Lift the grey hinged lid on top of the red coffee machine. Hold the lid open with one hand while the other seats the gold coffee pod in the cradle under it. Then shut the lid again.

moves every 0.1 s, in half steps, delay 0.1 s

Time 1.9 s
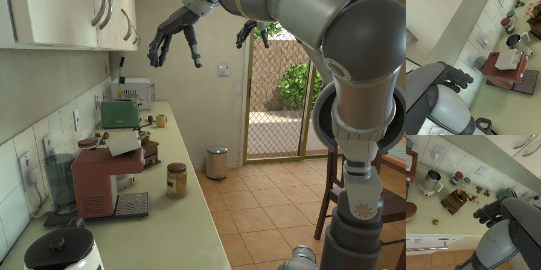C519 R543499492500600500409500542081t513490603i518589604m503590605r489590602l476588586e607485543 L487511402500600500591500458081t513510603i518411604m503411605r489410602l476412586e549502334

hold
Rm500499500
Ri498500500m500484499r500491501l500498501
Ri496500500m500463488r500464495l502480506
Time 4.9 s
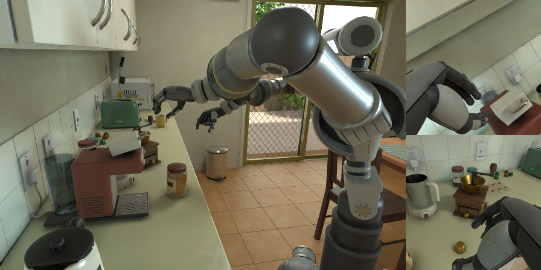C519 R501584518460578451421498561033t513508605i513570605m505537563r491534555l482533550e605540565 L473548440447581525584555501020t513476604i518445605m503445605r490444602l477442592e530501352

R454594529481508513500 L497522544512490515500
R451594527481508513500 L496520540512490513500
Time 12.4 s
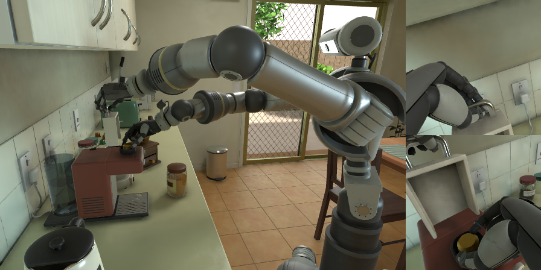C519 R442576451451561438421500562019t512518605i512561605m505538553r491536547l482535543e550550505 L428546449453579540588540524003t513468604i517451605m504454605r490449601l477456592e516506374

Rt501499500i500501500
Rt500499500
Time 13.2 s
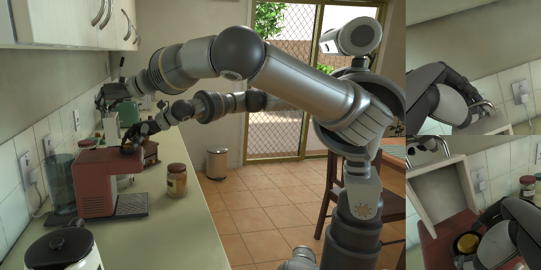C519 R442576451451561438421500562027t513512605i512566605m505536559r491534551l481533546e550550505 L428546449453579540588540524003t513468604i517451605m504454605r490449601l477456592e516506374

R501498502t500501500r500500504
R501486504r500500502l500500501
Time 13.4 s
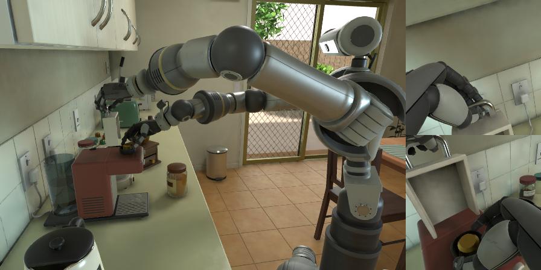C519 R442576451451561438421500562028t513511605i512566605m505536562r492534554l482533547e549550505 L428546449453579540588540524003t513468604i517451605m504454605r490449601l477456592e516506374

R506474509l500500501
R521474524l500500501
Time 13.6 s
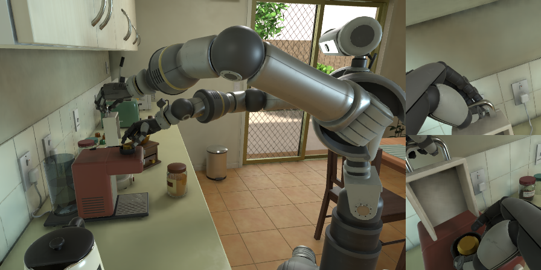C519 R442574451451561438421500562027t513512605i512566605m505536562r492534555l482533547e550549505 L428546449453579540588540524003t513468604i517451605m504454605r490449601l477456592e516506374

R533482541l500500501
R541488555l500500501
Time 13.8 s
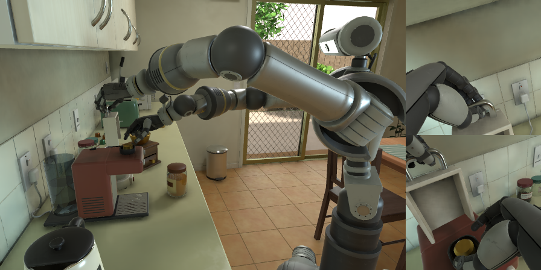C519 R445572454451561438421500562027t513512605i512566605m505536562r492534555l482533548e550548509 L428546449453579540588540524003t513468604i517451605m504454605r490449601l477456592e516506375

R544490557l500500501
R537492548
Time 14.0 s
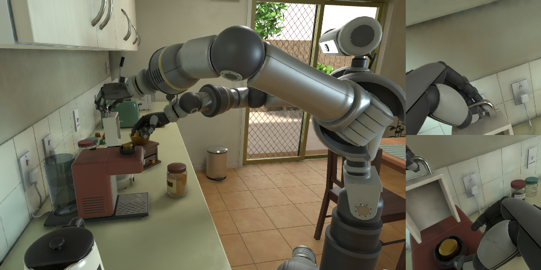C519 R449571460451561438422500562027t513512605i512566605m505536562r492534555l482533548e553548517 L428546449453579540588540524003t513468604i517451605m504454605r490449601l477456592e516506374

R528494536l501500501
R515496519
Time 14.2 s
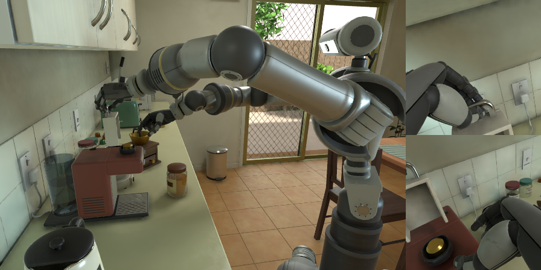C519 R453570465451561438421500562027t513512605i512566605m505536562r492534555l482533549e556548523 L428546449453579540588540524003t513468604i517451605m504454605r490449601l477456592e516506374

hold
hold
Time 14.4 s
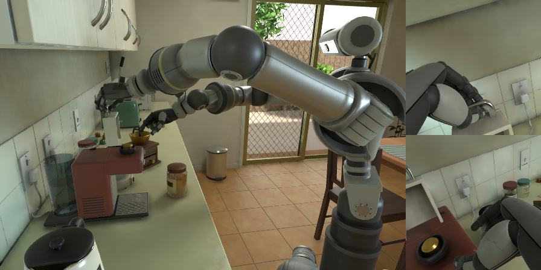C519 R454570467451561438421500562027t513512605i512566605m505536562r492534555l482533549e558548526 L428546449453579540588540524003t513468604i517451605m504454605r490449601l477456592e516506374

hold
R499500521t500497500i501503500 Lt504481492i500513495m500503498r500501500
R498500546t500494500i501506500 L504498501t506469483i499519491m500507496r500503499
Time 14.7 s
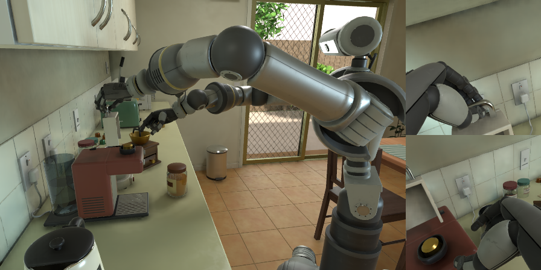C519 R454570467451561438421500562027t513512605i512566605m505536562r492534555l482533549e558547527 L428546449453579540588540524003t513468604i517451605m504454605r490449601l477456592e516506375

R497498573t500495500i500505500 L524502506498500507500t506465479i499522489m500508496r500504499
R494496588 L546506511493500514500i497523488m500508496
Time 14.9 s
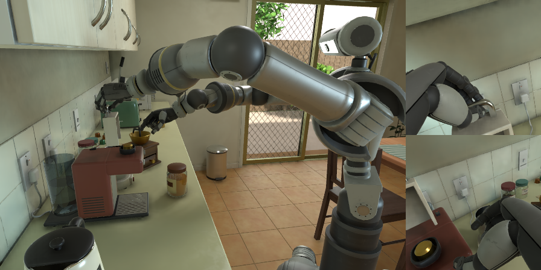C519 R454570471451561438421500562031t513510605i513569605m505537562r492534555l482533549e559547529 L428546449453579539588540524002t513467604i519452605m504454605r490450601l477456592e516506374

R495496599500502500500 L566512514492500519500i497524487m500507497l501503499
R495496600 L572518514491500521500t506471482i498526487r500502500
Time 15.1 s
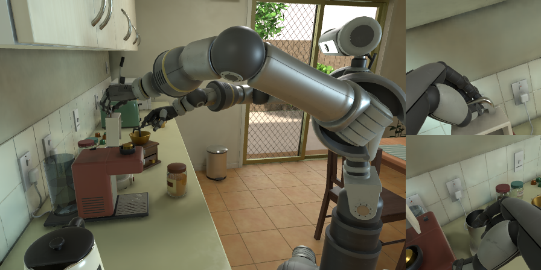C519 R453570480451561438421500562034t513507605i513572605m505537562r492534555l482533549e562547533 L433547450450578538587545523000t513463603i518451605m504457603r490452601l476456592e516506373

R495496600 L572530514491502521500t506471482m501504499l502504499
R496496594 L570540515492502523500r501503499
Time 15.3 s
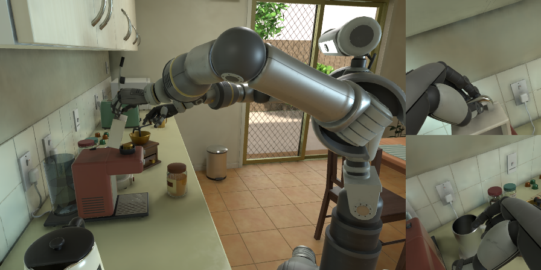C519 R452569494451561438422500562035t513507605i512572605m505537562r492534555l482533549e566545538 L441551451443574534582554521000t513463603i518452606m503458603r489452601l476458591e516507372

R497496575 L563550512492500523500
R499496552500502500500 L556556510491500521500t505470482i498526486m500508496r501505498l503501499e484518527
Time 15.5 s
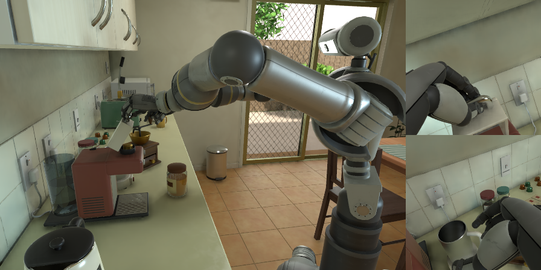C519 R451569502451561438422500562035t513507605i512572605m505537562r492534555l482533549e567545539 L446554452438571533578559519000t513463603i518452606m504458604r490452601l476459591e516508372

R501498527 L548564508491502521500t505472482l501500500
L541568506491502521500
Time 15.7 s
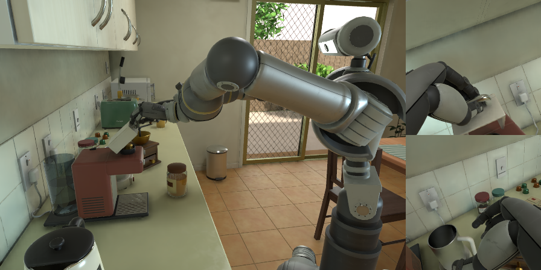C519 R451569508451561439422500563035t513507605i512572605m505537562r492534555l482533549e568545540 L451560453432567531573566518000t513462602i518452606m504459604r490451601l478460591e514511375

R502498499 L530566503492500517500t505473483i498527486l499499500e478550526
L519560501493500512500e481558515
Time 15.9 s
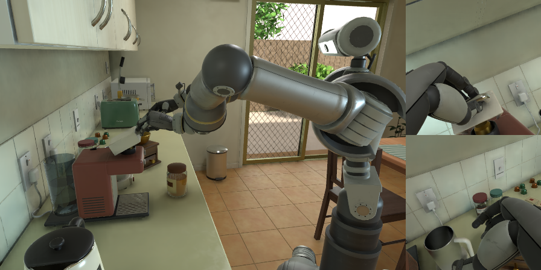C519 R451569509450561439422500563035t513507605i512572605m505537562r492534555l482533549e568545541 L454569454426561529567573514000t513460602i518453605m503461603r491452601l478460591e510517380

L513552501496498507500
L510548499497500505500
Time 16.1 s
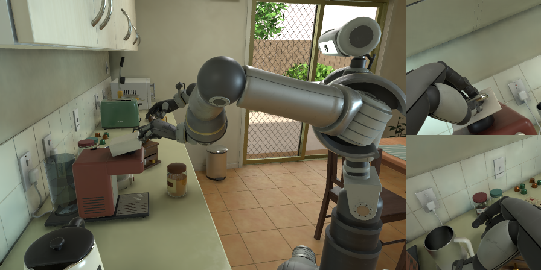C519 R451569509450561439423500563035t513507605i512572605m505537562r492534555l482533549e568545541 L455573454424559527564576513000t513460602i518453606m503462602r491452601l478459591e509520381

L508546498
L508542498498500501500t506473484i498526485r499506497
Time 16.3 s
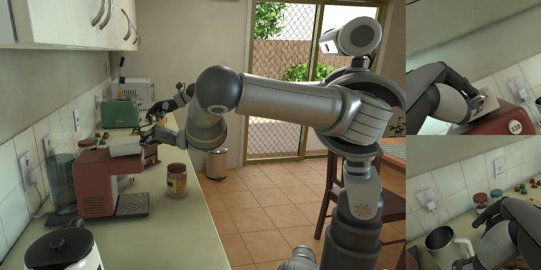C519 R451569509450561439422500563035t513507605i512572605m505537562r492534555l482533549e568545540 L455578454422557527561578513000t513460602i518453606m503462602r491451601l477459591e508525383

L508538498t506475485i498528484r499507497
Lt505472481i498525488r499503499
